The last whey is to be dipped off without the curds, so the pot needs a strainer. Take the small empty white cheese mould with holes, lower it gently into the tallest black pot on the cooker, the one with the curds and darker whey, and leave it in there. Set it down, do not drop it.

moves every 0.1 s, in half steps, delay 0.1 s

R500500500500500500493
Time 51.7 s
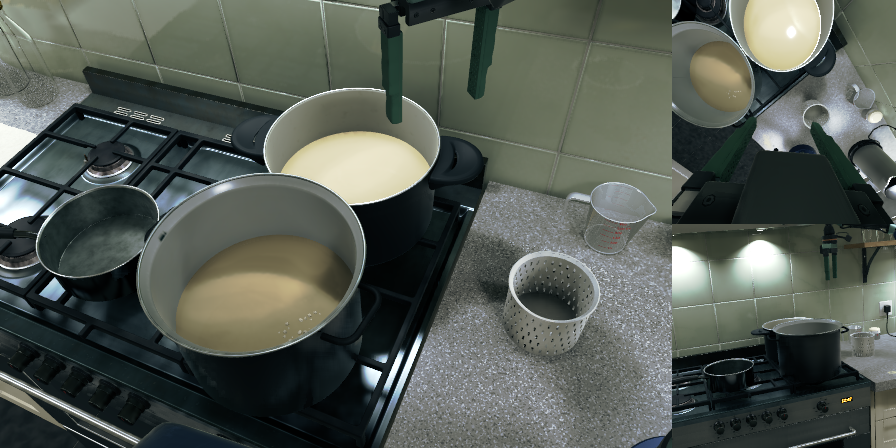C548 R520592370500600500593500536080

R506514498500502500500
R518538496500508500488
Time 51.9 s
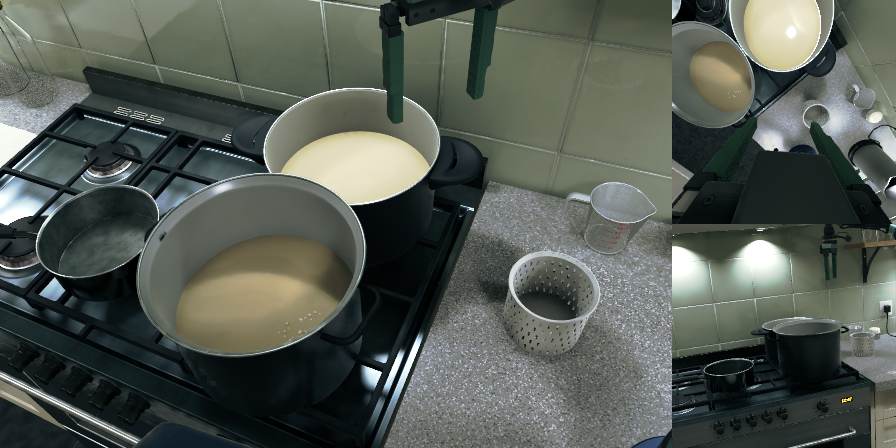C548 R520592370500600500593500536078

R529564492500512500500
R537584490500516500493
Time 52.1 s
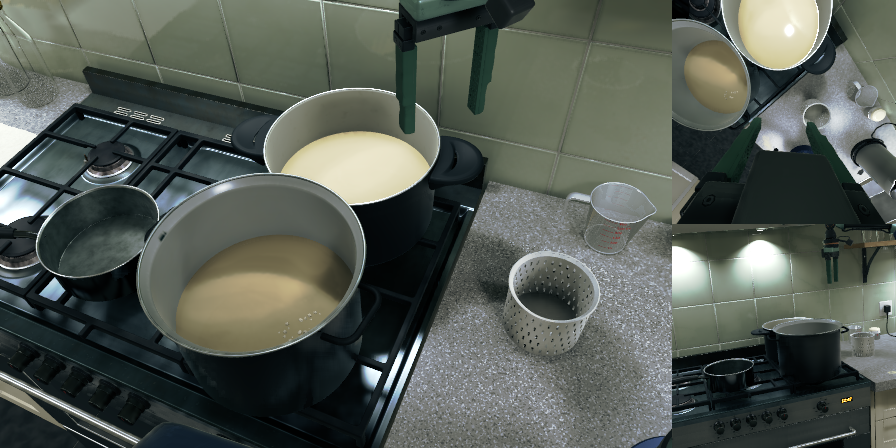C548 R522596370500600500594500533066

R543596490500518500500
R545600489500520500493
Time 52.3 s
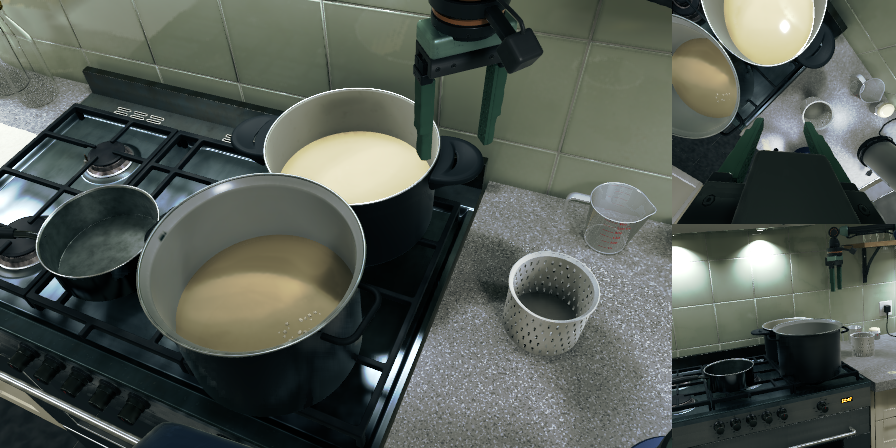C548 R527608369500600500597500526059

R542600488500520500500
R544602487500520500493
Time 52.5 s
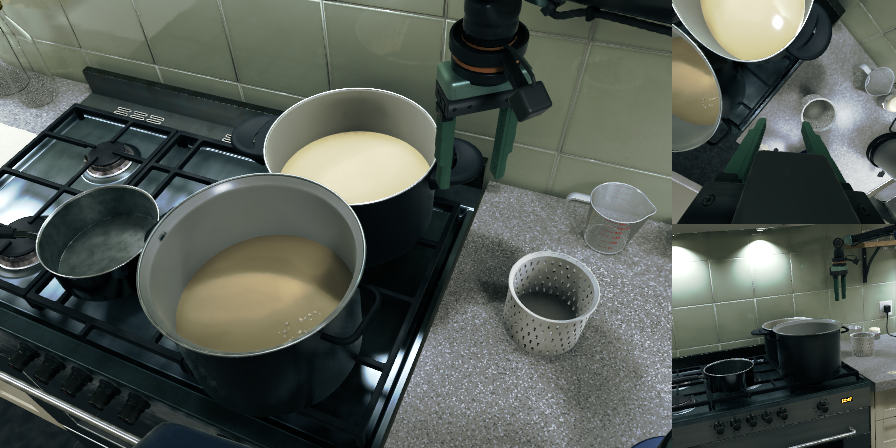C548 R532619367500600500598500519052

R544600487500520500500
R545600489500518500493
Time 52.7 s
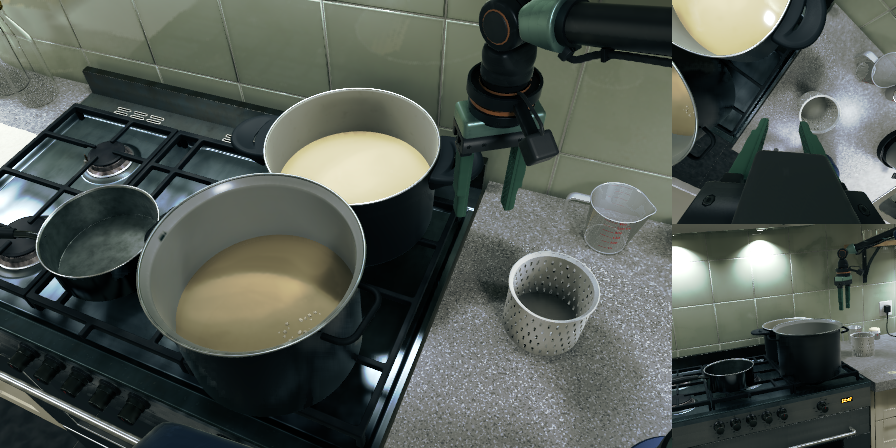C548 R537631366500600500599500511045

R545598489500518500500
R542596488500518500493
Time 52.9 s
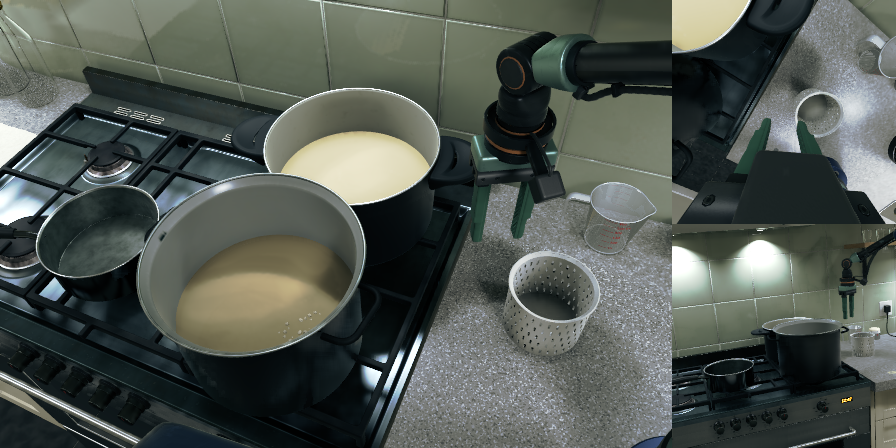C548 R542642365500600500600500504038

R537582490500516500500
R527560493500512500500
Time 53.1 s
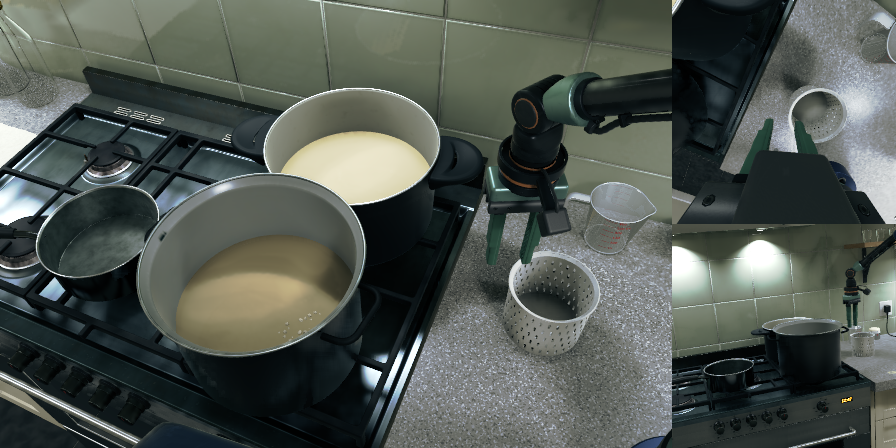C548 R546652364500600500600500498031

R515536495500508500500
R506514498
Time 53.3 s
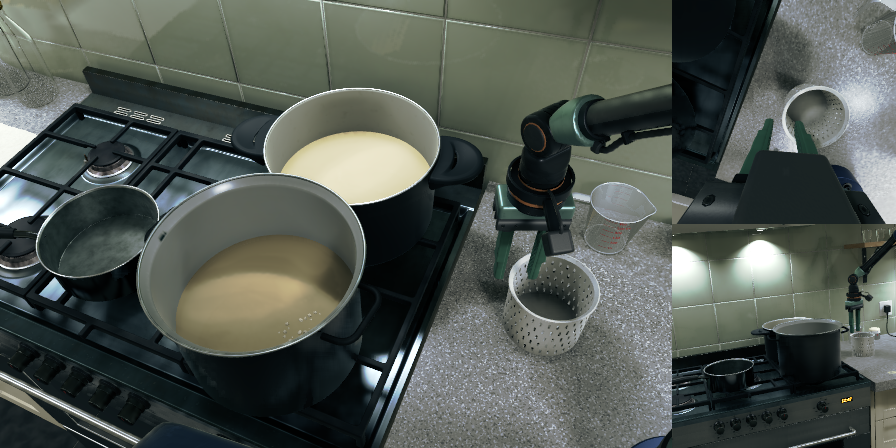C548 R549658363500600500600500493031

hold
hold
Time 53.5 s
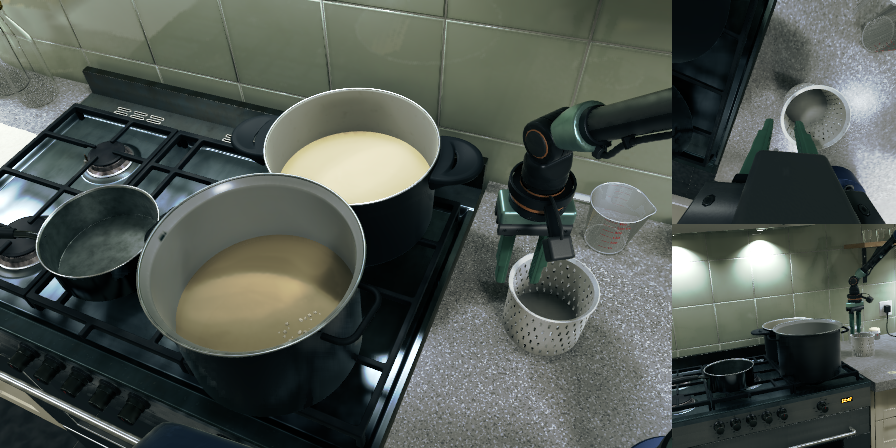C548 R549659363500600500600500493031

R500502500
R497514503
R495528504500500500496
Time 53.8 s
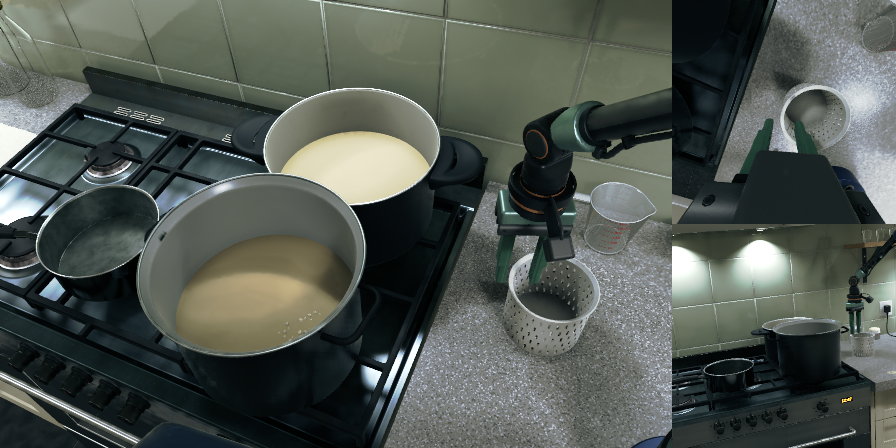C548 R549659363500600500600500493031

R495538504
R496540501
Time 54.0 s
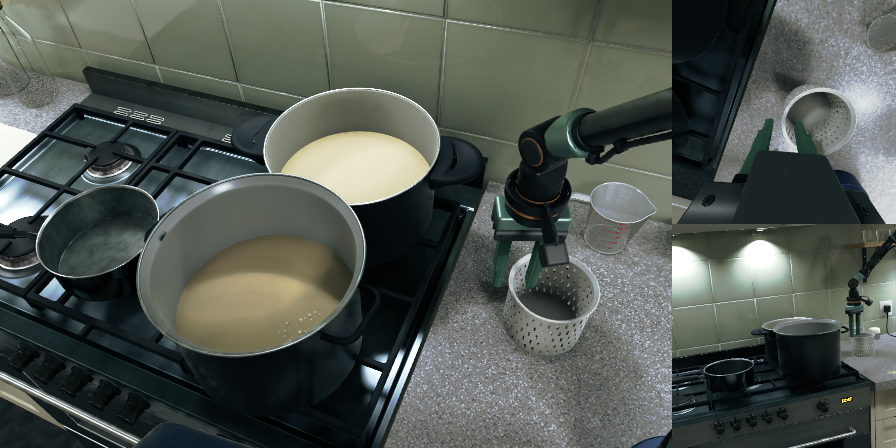C548 R548663364500600500600500493031

R498534501500500500496
R500524500
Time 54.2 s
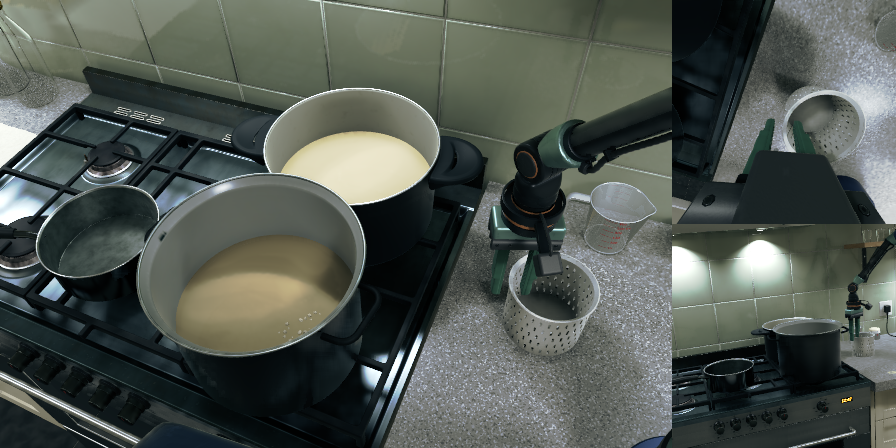C548 R548666364500600500600500493027

R500512500
R500504500
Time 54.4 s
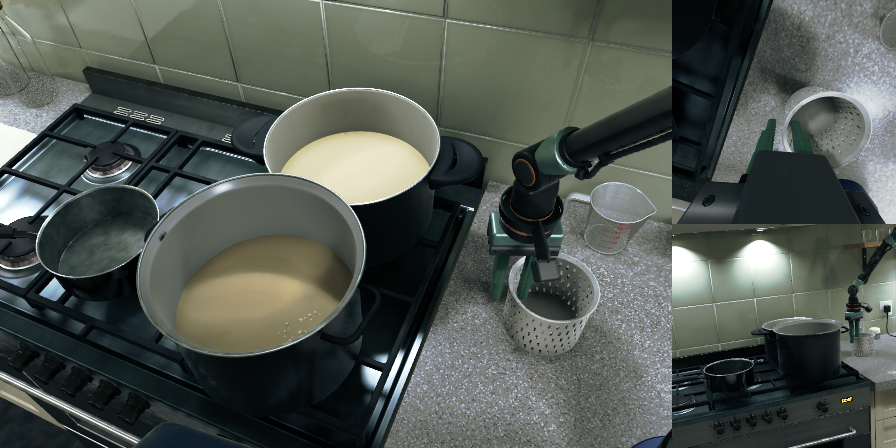C548 R548670364500600500600500493023

hold
R500500500500500500496
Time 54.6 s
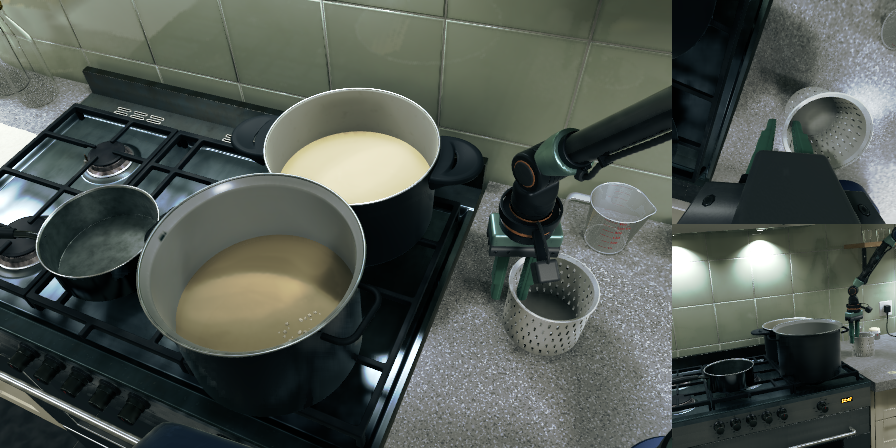C548 R548670364500600500600500493023

hold
R500500500500500500496
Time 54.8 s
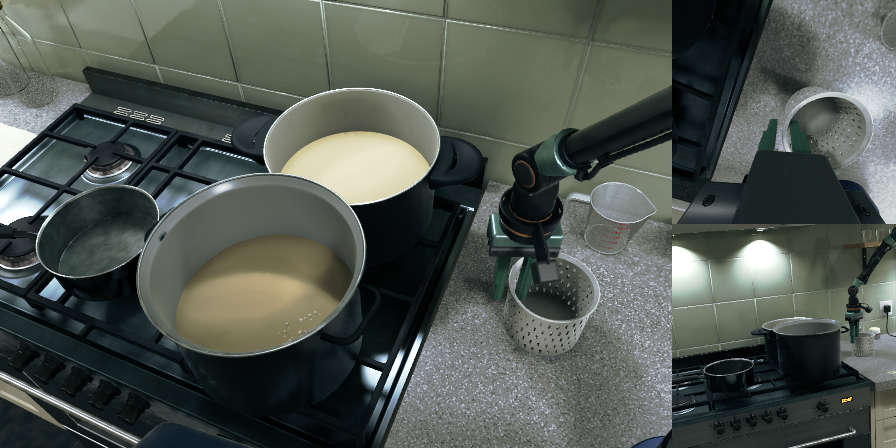C548 R548670364500600500600500493019

hold
R500500500500500500496
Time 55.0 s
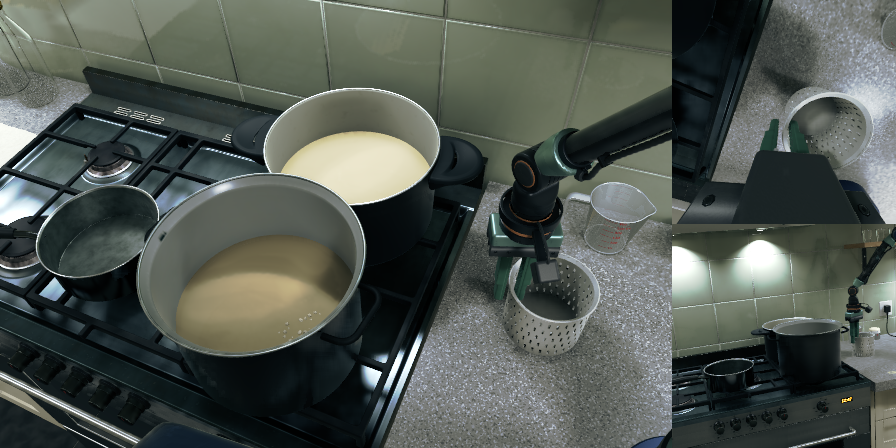C548 R548670364500600500600500493015

hold
R500500500500500500497
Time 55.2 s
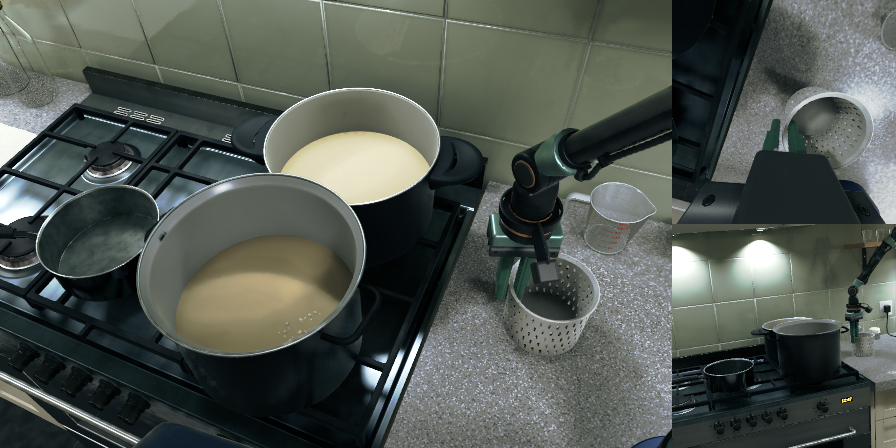C548 R548670364500600500600500493011

hold
R500500500500500500497
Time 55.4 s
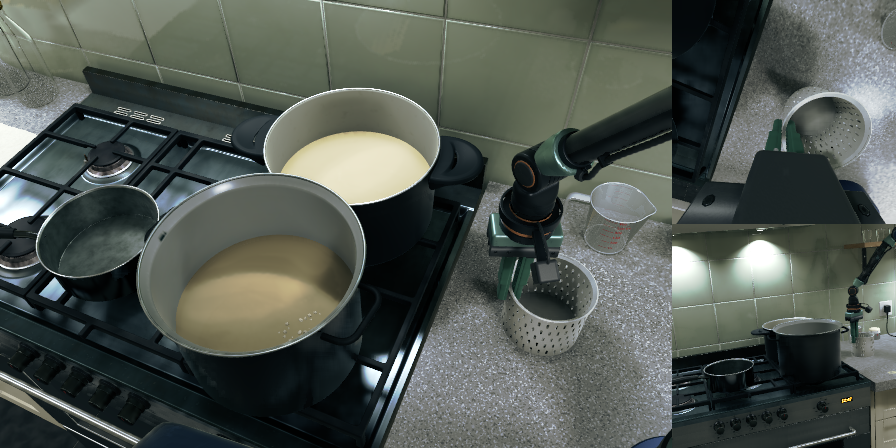C548 R548670364500600500600500493006

hold
R500498500
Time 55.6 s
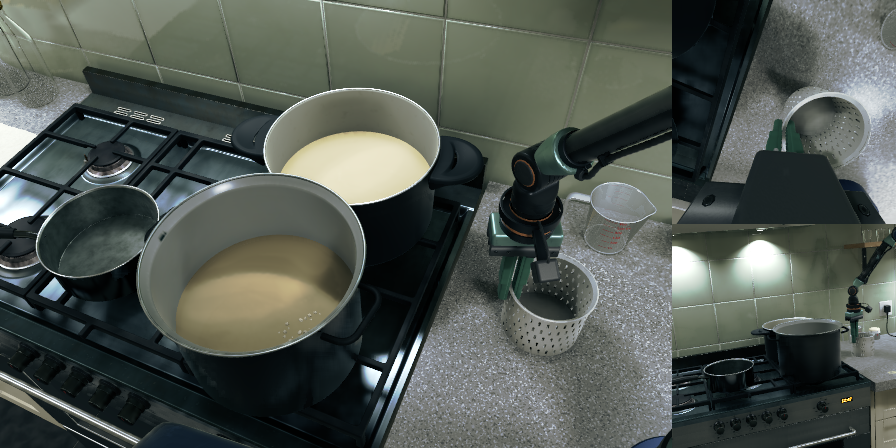C548 R548670364500600500600500493005

R500484500
R498468501
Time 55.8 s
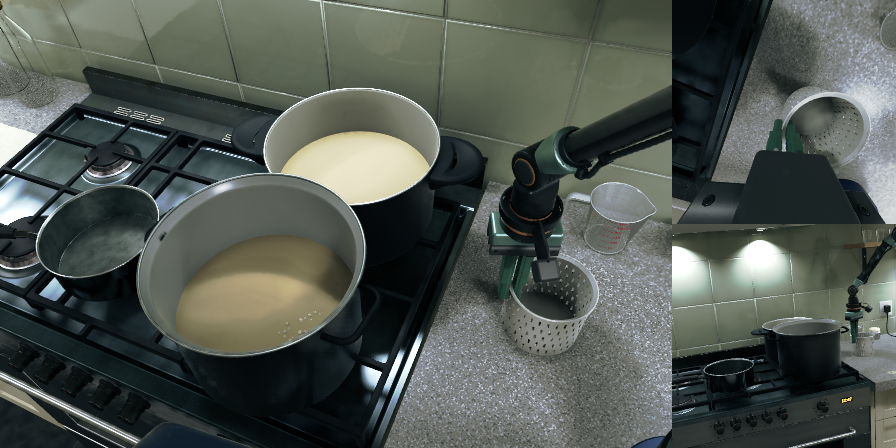C548 R548669364500600500600500493005

R498454501500500500506
R500452500
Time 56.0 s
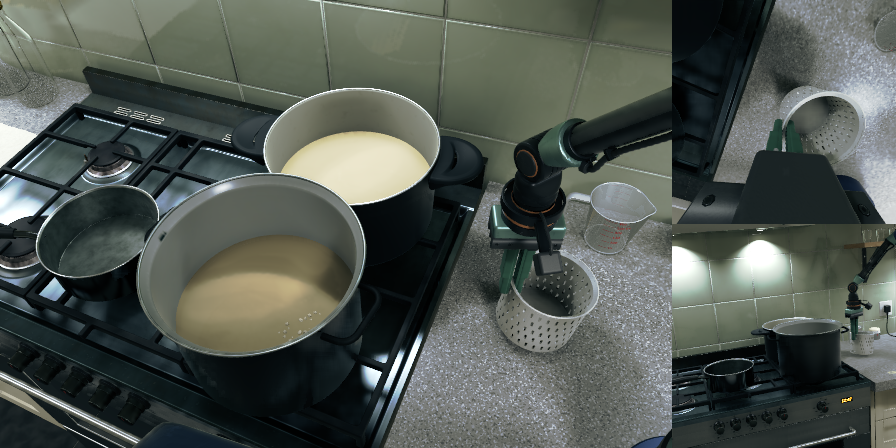C548 R548665364500600500600500493004

R500468500
hold
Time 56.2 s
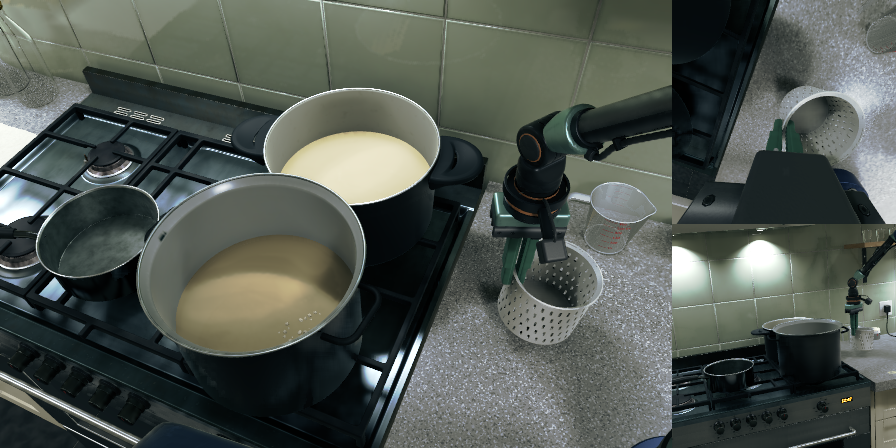C548 R548660364500600500600500493005

hold
hold
hold
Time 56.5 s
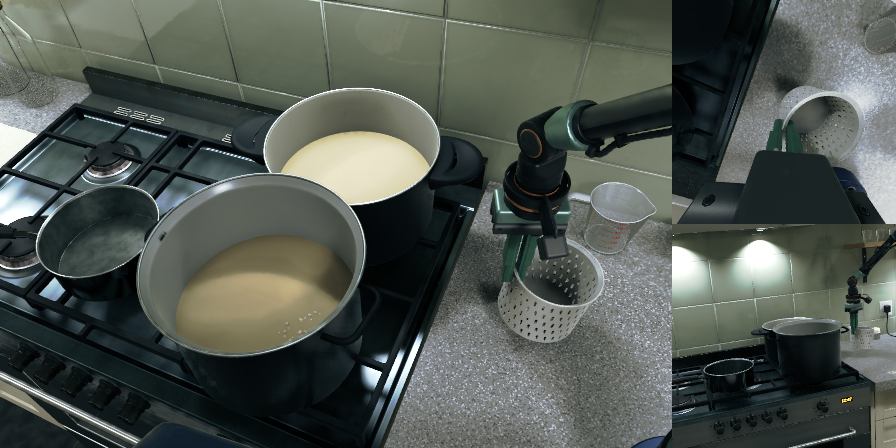C548 R548659364500600500600500493005

hold
R487478500500502500500
R470454500500504500500
